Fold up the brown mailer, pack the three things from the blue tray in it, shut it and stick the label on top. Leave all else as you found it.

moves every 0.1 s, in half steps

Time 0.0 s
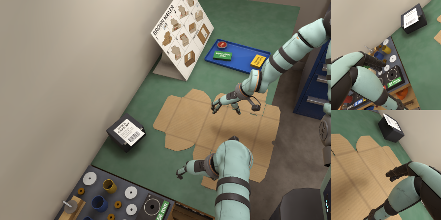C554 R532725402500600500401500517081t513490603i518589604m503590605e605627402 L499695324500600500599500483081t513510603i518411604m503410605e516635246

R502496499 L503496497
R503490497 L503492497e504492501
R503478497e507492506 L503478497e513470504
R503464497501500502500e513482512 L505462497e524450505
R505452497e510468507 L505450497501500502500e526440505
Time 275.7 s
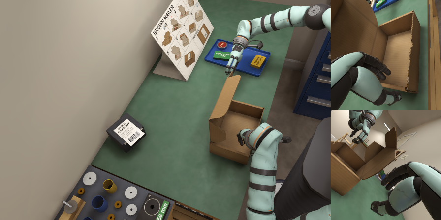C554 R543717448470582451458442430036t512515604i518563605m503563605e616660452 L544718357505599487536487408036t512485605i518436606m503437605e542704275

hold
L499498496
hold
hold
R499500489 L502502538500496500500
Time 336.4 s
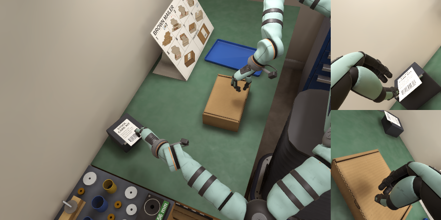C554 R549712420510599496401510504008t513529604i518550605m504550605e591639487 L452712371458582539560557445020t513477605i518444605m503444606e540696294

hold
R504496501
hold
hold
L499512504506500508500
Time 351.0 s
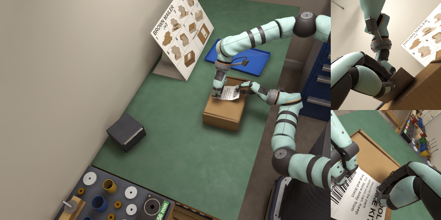C554 R528727428503600505447506415007t513529604i517548604m504548604e608669454 L548723426421553532549585480001t514467603i518452605m505453605e571708337

Lt499513501i500492501m499490501
Rt500499500m500503501 Lt498514500
Ri501503502m500503502 Lt498511500i500496500m499496500
Lt498507500i500498500
Rt500499501i501504502m499504502
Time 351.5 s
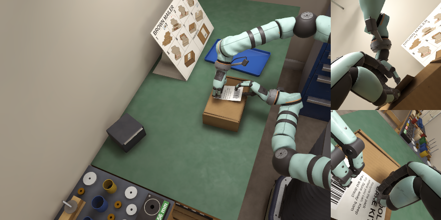C554 R528727428503600504447505415007t513528604i518547605m504548604e608669454 L548723426421553532549585480026t514482604i518444605m504444605e571708337

Ri501505502m499504502 Lt498501501m499500500
Ri500506502
R504512499m500504502 Lt497498500
Ri501507501 L501496496t498497500
Rm500505502 L509496492t498497500
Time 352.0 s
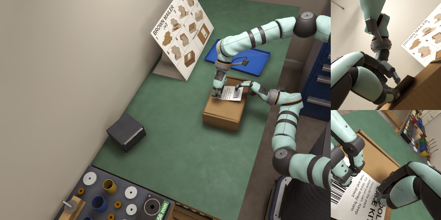C554 R528727428503600505447505415007t513529605i518548605m503549605e608669454 L549723426421553532549585480024t513481605i518444605m503444605e571708337

Rt499499500i501508502 L520496489t498497500
Rm500505503 L533494485t499498500
L543496481t501498500
Ri501508502m500505503 L548496478
L548496478e518520495
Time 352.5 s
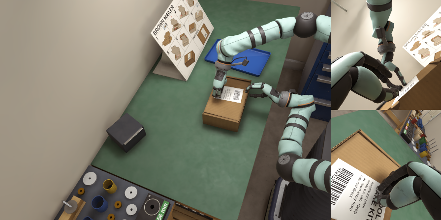C554 R528727428503600505447505415008t512528605i518548605m503549605e608669454 L560722422421553532549585480022t512478605i518444605m503444605e575713335

Rt501500500i500509502m500506503 L529498485e511510499
L510498494e504504501
Le501500502
L499498498
Ri501509503
hold
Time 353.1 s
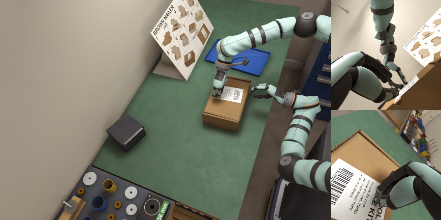C554 R528727428503600505447505415009t513528605i518549605m503550605e608669454 L562722421421553532549585480021t512478605i518444605m503444605e576715334

hold
Ri501510502m500506503 L498500499
hold
hold
R504512499i501511502 L494522484499500498500
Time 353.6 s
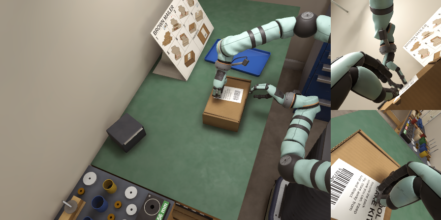C554 R528727428503600504447505415009t513528605i518549605m504550605e608669454 L562723420421553532549585480021t512478605i518444605m503444605e576715334

R508510500 L491546473499500496500
R511510499 L489550472499500496500
R516510496 L491544479499500496500e499510483
R532512490i500507501 L491534489e498502493
R546512486i500505501 L490526499
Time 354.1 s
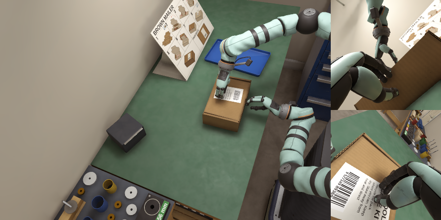C554 R532727427502600505447505415013t513528605i517556606m503552606e611668458 L559736415423556531551583479021t512478605i518444605m503444605e576718329

R557512483i501502501m500503502 L494512500
R561514482i501500500 L498502499
R561514482i501499500m500502501e534488528
R554510484i501498500m500501501
R518496503i501497500
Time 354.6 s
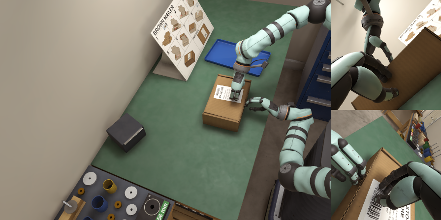C554 R546727423502600505447505415013t513528605i518555607m503552606e621664467 L559737416423556531552583479021t512478605i518444605m503444605e576719329

R474480524i500497499m500501501
R436478542i499496499m500500499
R420490546m500498498
R440510535m500498499
R467522522m500498499
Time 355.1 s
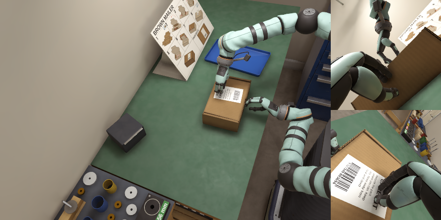C554 R530727433504600504447506415010t513528605i518550606m503551606e611668458 L558737416423556531552583479021t512478605i518444605m503444605e576719329

R487516511
R501508504
R519508497i500501500 L500498500
R538510490
R549510487m500501501e536488533
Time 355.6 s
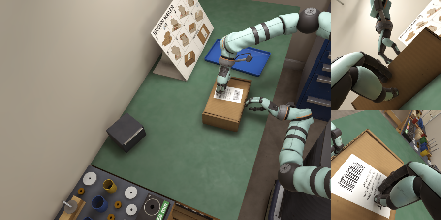C554 R534727433503600505447505415007t513528605i517548604m503549604e612669459 L558737416423556531552583479021t512478605i518444605m503444605e576719329

R554508484i501503501
R555508482i501504501
R553508482m500503502
R551508481
R546508484i500504502
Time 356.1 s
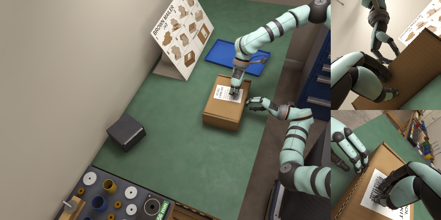C554 R546728429503600505447506415008t513528605i518549605m503549605e622665468 L559737416423556531552583479021t512478605i518444605m503444605e576718329

R532508490
Rm500504502
Ri501504501
hold
R504504499t500498500i501506501m500506502 L502494494t500503500i500497500m500497500
R506482510t500493500i501513500m501512501 L506478479t500508500i500491500m500491500
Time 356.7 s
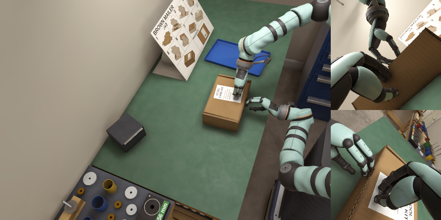C554 R549727428503600505447505415010t513528605i518550605m503550605e625664469 L559737415423556531552583479022t512478605i518443605m503444605e576718329

R506456523t500487499i501520499m501518500 L508458463t500513500i500486500m500486500
R506444539499506502500t500484500i500517499m500516499 L503448451499502498500t501515500i500485500m500485500
R505448555499514502500t500487500i499509500 L495444445496504493500e459492453
R505454572498520501500e529476515 L480444440493508488500e445478445
R504460582498524501500t500496500m500501500 L464442436490512483500e436468432
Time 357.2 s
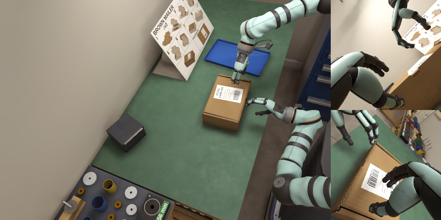C554 R550716442503600503439504420047t513511605i518571605m504570605e632658473 L558724403428562532556579474056t513495605i518426605m503427605e567717316

R503460586497524503500i500499500 L458440434489516480500t500501500e436458424
R505460587497524503500 L457440432487516480500e442450419
R505460587499524502500 L457438432487514480500e448442419
R505464578499524502500 L462444437491514481500e455438423
R503476547499514502500 L478464460495508488500
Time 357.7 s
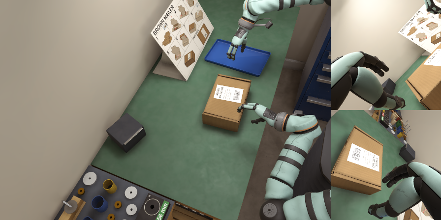C554 R550706466501600500423500437049t513509605i518570605m504570605e639654476 L547709385447578535565563457057t513496605i518426605m503426605e552703294

hold
R502496501
hold
L502498499500500500500
hold
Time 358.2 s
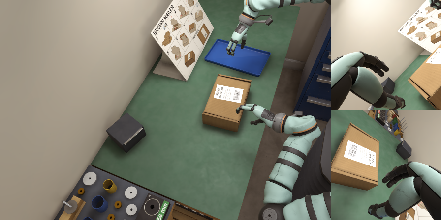C554 R550705468500600500422500438049t513509605i518570605m504570605e639654476 L546707383449579534566561456057t513496605i518426605m503426605e551701292

hold
hold
hold
hold
hold
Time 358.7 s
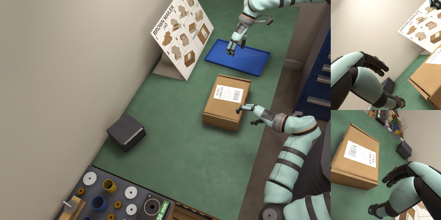C554 R550705468500600500422500438049t513509605i518570605m504570605e639654476 L546707383449579534566561456057t513496605i518426605m503426605e551701292

hold
hold
hold
hold
hold
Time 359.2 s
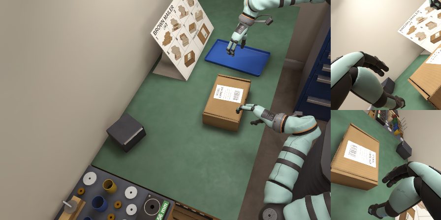C554 R550705468500600500422500438049t513509605i518570605m504570605e639654476 L546707383449579534566561456057t513496605i518426605m503426605e551701292

done
